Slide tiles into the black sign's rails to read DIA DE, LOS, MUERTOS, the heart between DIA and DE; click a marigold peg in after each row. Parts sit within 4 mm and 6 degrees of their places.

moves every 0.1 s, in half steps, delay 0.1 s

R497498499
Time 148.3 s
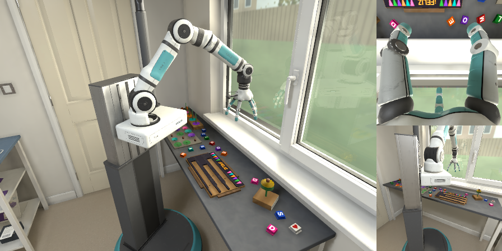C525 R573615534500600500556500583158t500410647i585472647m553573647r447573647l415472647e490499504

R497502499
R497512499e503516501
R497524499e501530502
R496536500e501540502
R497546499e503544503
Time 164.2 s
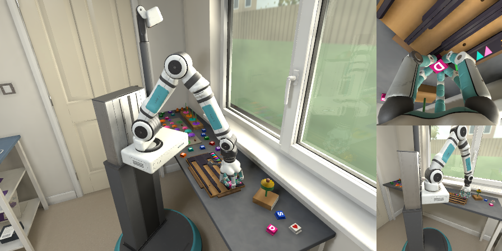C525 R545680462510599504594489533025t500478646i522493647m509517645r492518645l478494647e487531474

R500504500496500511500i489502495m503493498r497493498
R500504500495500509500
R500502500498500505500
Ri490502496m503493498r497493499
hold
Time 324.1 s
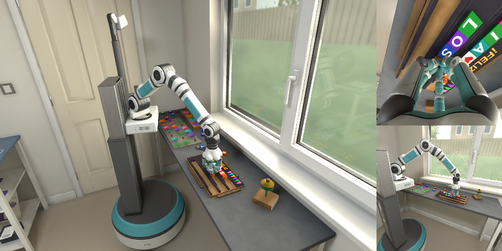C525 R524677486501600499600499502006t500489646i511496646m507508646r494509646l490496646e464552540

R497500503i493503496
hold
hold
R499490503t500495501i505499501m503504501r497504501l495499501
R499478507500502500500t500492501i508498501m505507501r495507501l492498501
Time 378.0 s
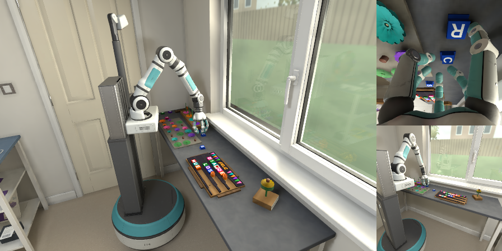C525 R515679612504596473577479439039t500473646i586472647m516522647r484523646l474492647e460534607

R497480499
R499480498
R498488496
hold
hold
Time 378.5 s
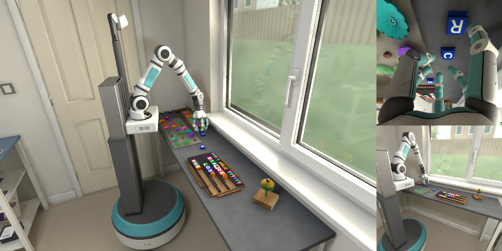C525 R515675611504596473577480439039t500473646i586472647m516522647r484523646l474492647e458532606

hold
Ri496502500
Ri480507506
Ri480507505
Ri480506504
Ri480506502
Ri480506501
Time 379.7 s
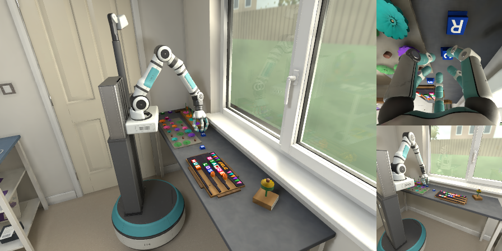C525 R515675611504596473577479439039t500473646i534489650m516522647r484523646l474492647e458532606

Ri494502498
R497496499i498501499
R497492499502506499500
R500488500505514496500
R502484504509532492500
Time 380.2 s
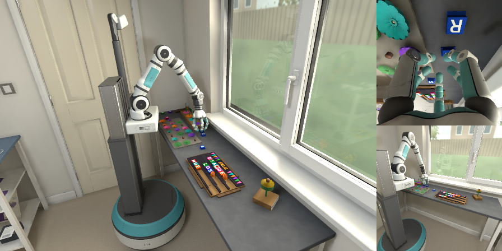C525 R515674612504596473575480437039t500473646i526492647m516522647r484523646l474492647e457532606

R500484511515552489500
R502488521517568488500
R505494531519578488500
R505498537519582489500
R504500540521580493500
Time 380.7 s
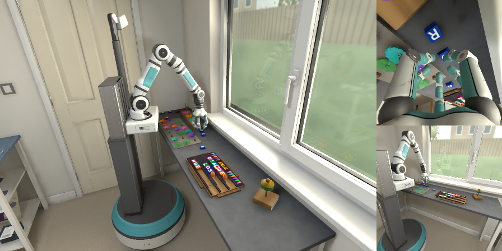C525 R516672618502599486524486404039t500473646i526492646m516522647r484523646l474492647e455530604

R504502540518576496500
R505508537516568497500
R503522531511548500500
R501532523507528501500
R502526514504512500500
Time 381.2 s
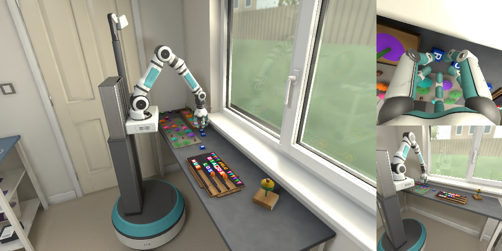C525 R517676629500600499465499406039t500473646i526492646m516522647r484523646l474492647e458532606

R500516504
R497506499
hold
hold
hold
R497502499
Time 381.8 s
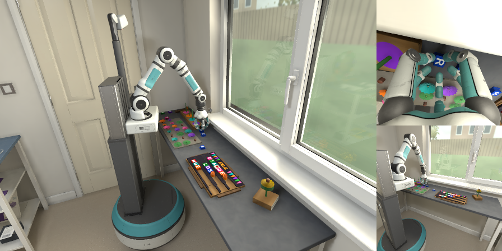C525 R518679630500600500462500407039t500473646i526492646m516522647r484523646l474492647e461535607

R497508499
R497518497500498500500
R497524497
R499520498
R499510498
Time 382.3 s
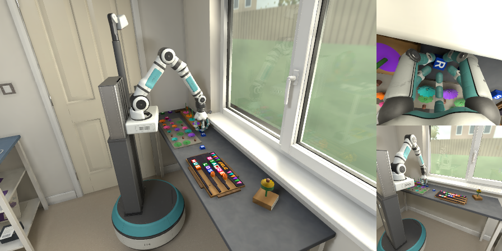C525 R517683630500600500463500407039t500473646i526492646m516522647r484523646l474492647e464536608

hold
R497500499
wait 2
Rt500501500i499500500m498498499r501499500l502500500
R499500498t500504500i496501500m496495499r503496500l505501500
hold
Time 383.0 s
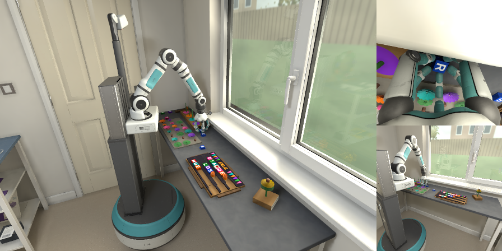C525 R517685630500600500463500407039t500473646i526492646m516522647r484522646l474492647e465537609

Rt500504500i495502500m497496500r503496500l505502500
Rt500504500i495502500m501500500r503496500l504502500
R498496496t500502499i496501498m498497498r502497498l504502498
R498488496t500504497i492503495m495492495r505493495l509503495
R499474492499498498500t500505497i490504494m493490494r506492494l510503494
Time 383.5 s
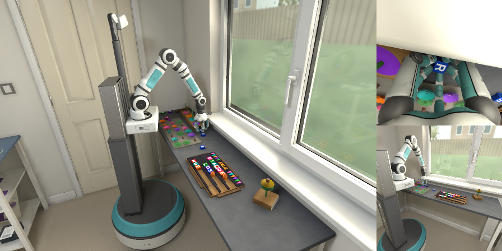C525 R517685630500600500463500407030t500478647i522493648m514519647r486519647l478493647e465537609

R500452474500492500500r506493496
R499438448501486502500r506495497l510504495
R501446412501476502500t500504498m493492495l510505495
R503464385499466503500
R503484372499462503500
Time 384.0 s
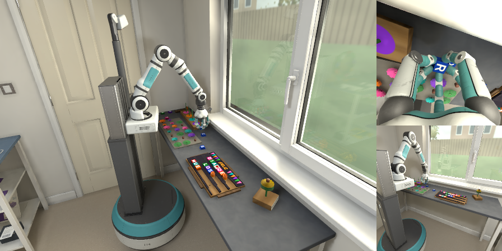C525 R518673619500600500474500403029t500478645i522492646m514519647r486518646l479492647e457530601

R502496368499462503500
R502500368499460503500
R502498368499460503500
R503498368499462503500
R503500368499462503500
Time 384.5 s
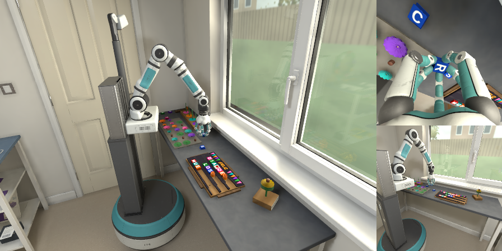C525 R518671583497600500511500401029t500479645i522492646m514519647r486518646l479493647e456529586

R503500368497460503500
R503500368499460503500t500503499i490505495m492491495r507495496
R503500368499460503500
R501500367500460504500
R503498368500462504500
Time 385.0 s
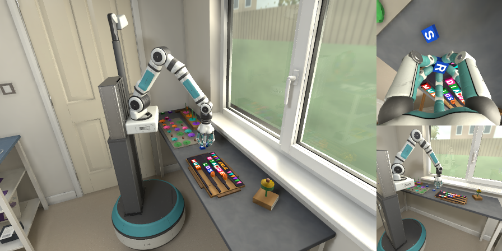C525 R519671547495600499546502411029t500479645i522493646m514519647r487518646l479493647e459532571

R503498368499462503500t500502499m491491494
R504500369499460503500
R502500370500460504500
R504500369502462504500
R504498369502462504500l509505495
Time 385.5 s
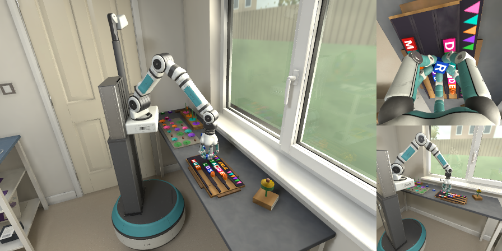C525 R520671511491600498575505434029t500479645i522493646m513519647r487518646l479493647e462541554

R502498370502460504500i491505495
R502498370502462504500
R502500370501468502500m492490494
R502504375499472503500
R500516391498482501500l509504495
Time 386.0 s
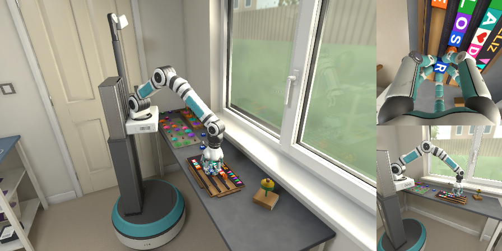C525 R521671474489599498593509464029t500479645i522493646m513519647r487518646l478493647e465556536

R501526412r507496497
R501526447
R500518480l509503495
R500506496i491506495
hold
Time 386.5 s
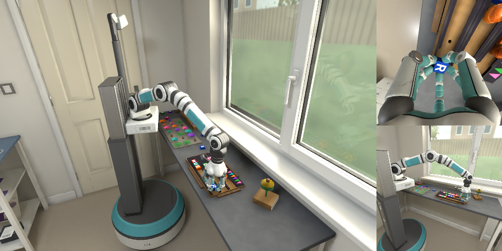C525 R521677454489599497595510472029t500479645i522493646m513519647r487518646l478493646e467573526

Rt500501500
Rt500499500i494504497m494492495r505497498l506502497
R497498503500498500500
Ri493505496m494491495
R499498503500500500500
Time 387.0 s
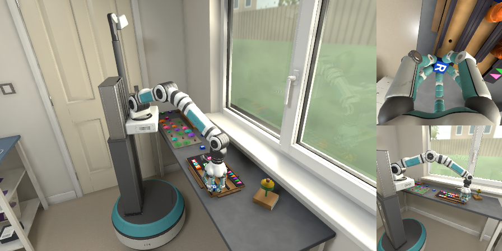C525 R521678454489599496596510472030t500477645i522493646m513519647r487518646l478493646e467573526

Rt500501500
Ri493505497
hold
hold
Rm494491495
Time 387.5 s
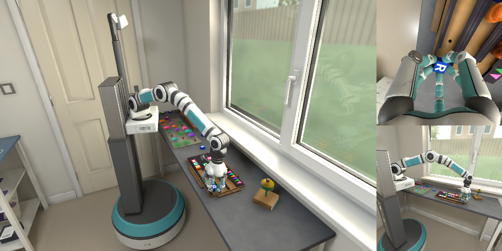C525 R521678454489599496596510472029t500478646i522493646m513519647r487518646l478493646e467573526

hold
R497496503
R498496505
hold
Rr505498498l506502498
hold
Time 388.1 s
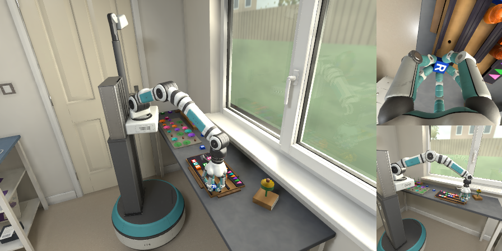C525 R521678454489599496596510472029t500478646i523493646m513519647r487518646l478493646e467573526

hold
R498502501
R499508503499498498500
R499510503
R499506503501500497500
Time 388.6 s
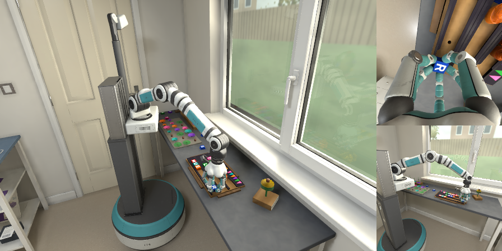C525 R521679454489599496596509473030t500477646i522493646m513519647r487519646l478493647e467573526

R501504502500500496500m494490495r504497498
R501502502501500493500
R499500503504500489500m494491495
R498500501505500487500m495492496
R496500502503500488500l506503497
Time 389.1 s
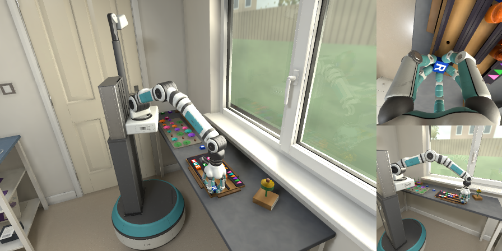C525 R522681454496600498596504473029t500477646i522492646m513518646r487518646l478493647e466572525

R496500500502500490500i493506496r505497498
Rm494491495
Rr504497498
Ri492506496m493490494r505496498l507503497
Rt500503499i491506495m493489493r505496497l508503496
Rt500502499i493505497m494491495r504496498l506503497
R499498503t500501500i498502499m498497499r501499499l502501499
R497498503t500499500i501500500m500501500r500501500l499500500
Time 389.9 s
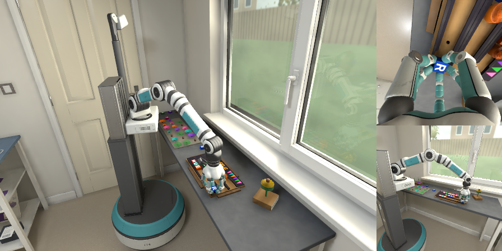C525 R522681454501600500596499473029t500478646i522492646m513518647r487518646l478493647e464571524

Rm501501500r500501500
Rt500498500i501500500m501501500r500501500l499499500
R498496505502500499500t500498500i501500500m501501500r499501500l498499500
R496496511504500500500t500497500i502499500m502502500r499502500l497499500
R488494527509500505500t500498500
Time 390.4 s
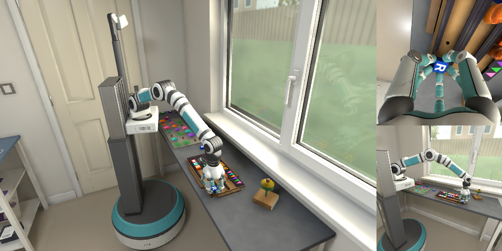C525 R522681455501600500596499473033t500476646i524492647m514520647r486520647l477492647e464570525

R478492549517500508500i501500500m502502500r499502500l497499500
R470490572521500508500i501500500r499501500l498500500
R466490587521500508500t500499500
R465494594514500507500
R463496595
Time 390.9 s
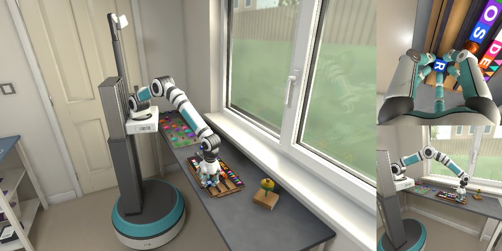C525 R515679470495599515596509474038t500473646i526491647m516522647r484522647l474492646e463564528

R464496592503500501500
R468496586
R475498563
R483498542t500500501
R489498524
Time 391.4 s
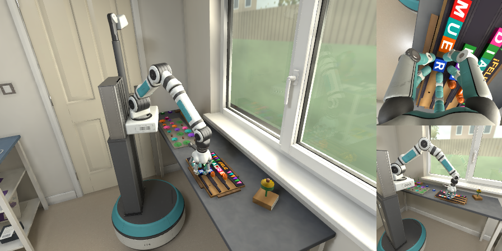C525 R507679493493598518596511474039t500473646i526491647m516522647r484522647l474492646e459550538

R495498513
R498498505
hold
hold
R496490502t500502499i499501499m499499499r501499499l501500499
R496480506t500505498i494502498m496495498r504495498l506502498
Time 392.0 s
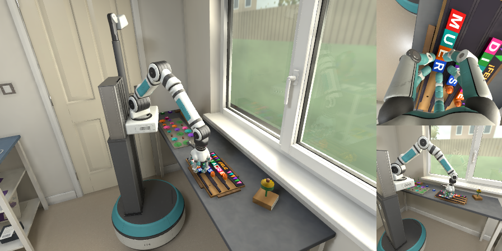C525 R506679497493598518596511474039t500473647i526491647m516522647r483522647l474492646e459548539

R493474523t500507498i492503497m495493497r505493497l508502497
R489474544t500506498i492503497m495493497r505493497l508502497
R483482577497500499500t500497501i503499501m502502501r499502501l498499501
R480492605l495499503
R480496620497500499500i506498503
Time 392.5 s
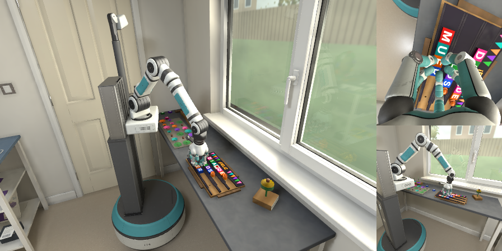C525 R504674506494598517596511474025t500479645i519494644m512516644r488516644l481494644e455541546

R484498625497498497500
R490498628497498497500r499501501
R496498631497500499500
R500498631497500499500
R502498630497500499500
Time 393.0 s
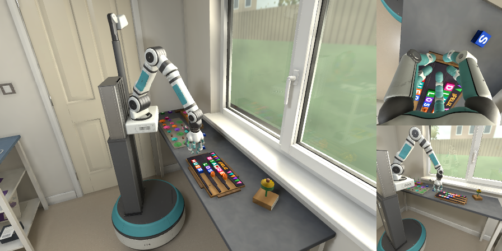C525 R501674541495599513596508474035t500474646i525492647m515520646r485521647l476492647e452530564

R502498630497500499500
R502500630499500498500
R498498630499500498500
R492498628499500498500
R487498626499500498500
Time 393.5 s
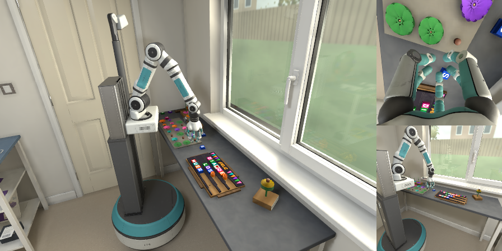C525 R501674577496599509596506474035t500474646i525492647m515520646r485521647l476492647e450526581

R482498624497500499500
R474498620497500499500
R469498618499500498500
R461498615499500498500
R454498614499498498500
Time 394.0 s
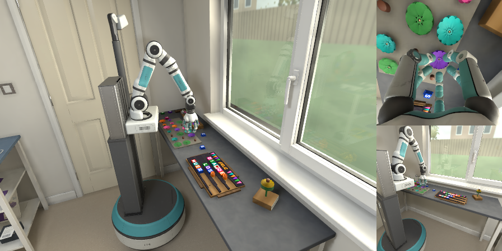C525 R496674611497600506596504474035t500474646i525492647m515520646r485521647l476492647e446524595

R444498612499498498500
R439498610499500498500
R432498608497500499500
R426498606
R424498605498500501500
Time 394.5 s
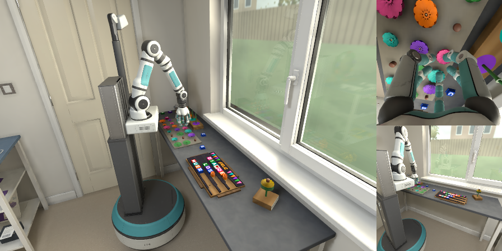C525 R480674642500600502597501474035t500474646i525492647m515520646r485521647l476492647e439524608

R424498605
R424498605499500498500
R424498607497500499500
R427498608
R432500610498500501500
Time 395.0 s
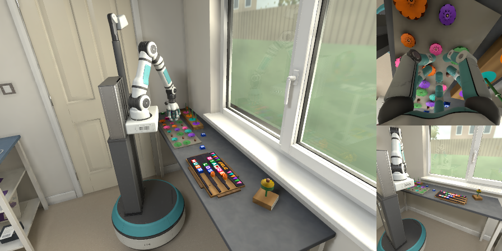C525 R459674671501600499597499475035t500474646i525492647m515520646r485521647l476493647e431526622

R439500611
R446500611498500501500
R456510595
R467520575
R482522545
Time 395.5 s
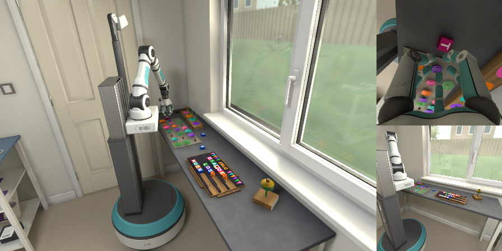C525 R443675700501600496597498475035t500474646i525492647m515520646r485521647l476492647e425534638

R495516518
R499508503
R500500500
hold
hold
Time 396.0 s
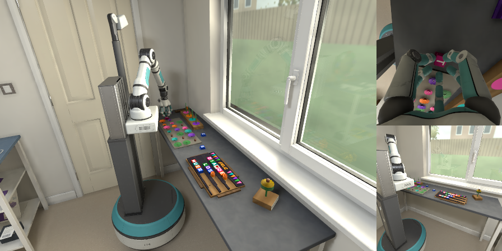C525 R440679707501600497597498475035t500474646i525492647m515520646r485521647l476493647e425538644

hold
hold
R500498496
hold
R501500497
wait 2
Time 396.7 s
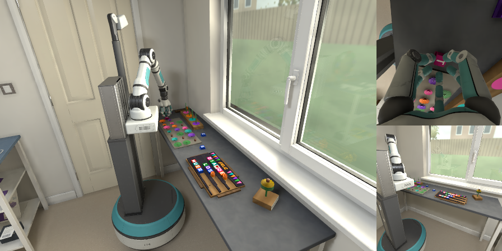C525 R441679706501600497597498475035t500474646i525492647m515520646r485521647l476493647e425538644

R500502500
R500508500
R500518500
R501524497
R501520497
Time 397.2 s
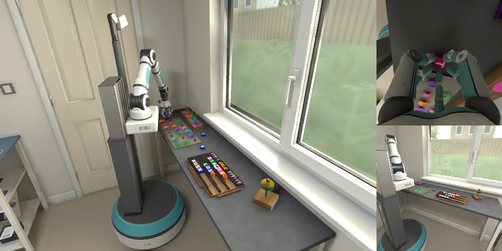C525 R441682707501600497597498475035t500474646i525492647m515520646r485521647l476493647e426540645

R499510498
R499504498
hold
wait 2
R499500498t500503500i496501500m498498501r502497500l504501500
Rt500505500i495502500m498497501r503496500l505501500
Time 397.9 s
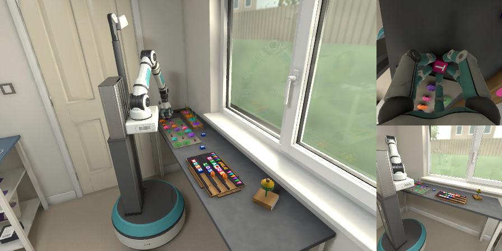C525 R441684707501600497597498475035t500474646i525492647m515520646r485521647l476493647e426541647

R499500498i494502500m497497500r503496500l505501500
Rt500501500i497501499m499499499r501498499l502501499
Rt500503498i493502496m496495497r504494496l506502497
R500498496t500506496i489504493m493491494r507491493l509504494
R500486496t500506497i489504494m494491495r507491495l509504495
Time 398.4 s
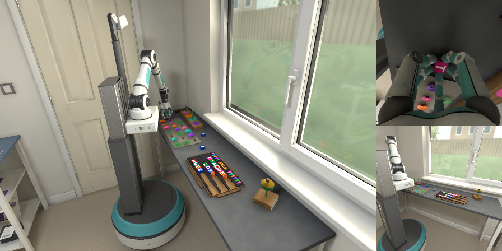C525 R441685707501600497597498475030t500478646i522492647m514519647r486518647l480493646e426542647

R501472493i490504495r507492495l507505496
R509452474t500503498l505505497
R518438451i490505495r508493495l504505498
R531446417
R542466390t500503499
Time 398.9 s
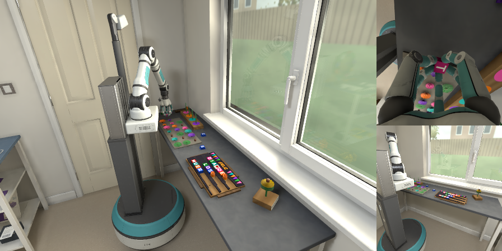C525 R444674699501600497597498475028t500479645i521492646m514519647r486518646l482493645e426535639

R548486379499500503500
R550496380
R555498380
R557498379498500501500i491505495m494491495r509493495l503506498
R561500380
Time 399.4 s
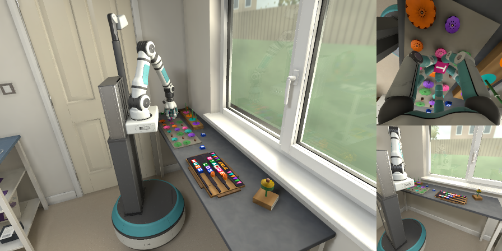C525 R458671666499600497597500475028t500479645i521492646m514519647r486518646l482493645e429525619

R563500379498500501500
R564500381498502501500
R562498381498502501500
R562498381498500501500
R561500380498500501500i490506495r508493495l502505498
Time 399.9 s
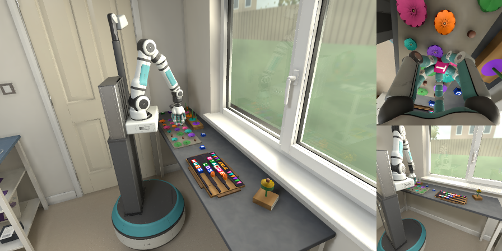C525 R474671633497600497596502474028t500479645i521492646m514518647r487518646l482494645e433521605

R561500380498500501500
R558498379
R556498378498500501500
R552498375
R548500374496500502500
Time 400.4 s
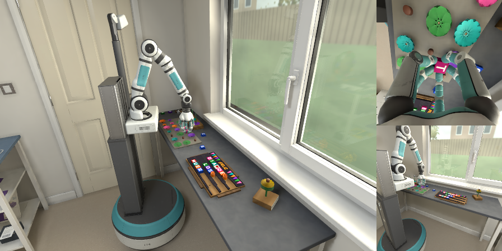C525 R490671600495600498596504474028t500479645i521492646m514518647r487518646l482494645e439522593

R545500373t500502499i491507495m493490494r509494495l502505499
R540500371
R537498370498500501500
R535498369
R529498367496500502500
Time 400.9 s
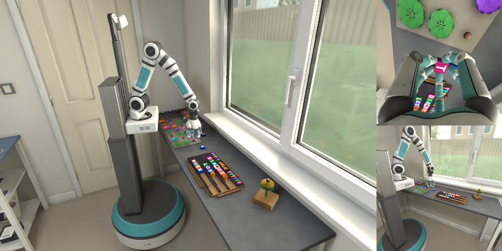C525 R500671565494600498596506473029t500479645i521492646m514518646r487518646l482494645e447524581

R527500366496500502500
R525500367
R524500365496500502500
R522498364497500503500
R520498365
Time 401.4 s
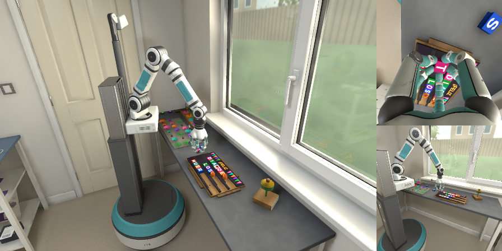C525 R507671529492600497596507473029t500479645i521492646m514518646r487518646l482494645e453531565

R520500365498502501500
R521500367
R521498369498500501500
R523498368497500503500
R526500369
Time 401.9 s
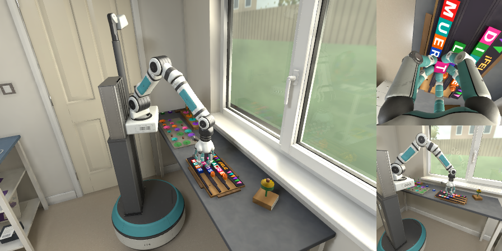C525 R512671492490599497596509473029t500479645i521492646m514518646r487518646l482494645e459542548

R529500372t500501500m492490494l501504499
R530502378
R527516392
R523528413498500501500
R515526450
